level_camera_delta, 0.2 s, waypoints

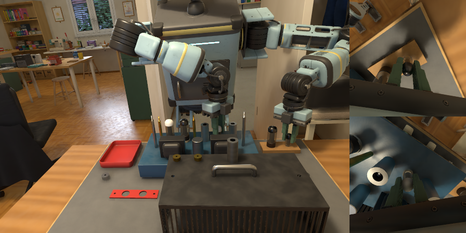R 124 398 727, 0 100 0, 79 0 61, 20. L 382 451 720, 0 100 0, 62 0 -78, 20. Base. Camera 691, -4 41 91, 100 9 0

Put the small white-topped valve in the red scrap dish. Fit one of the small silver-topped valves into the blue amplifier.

R500500500500500500480 L500499500500500500480 B500500500
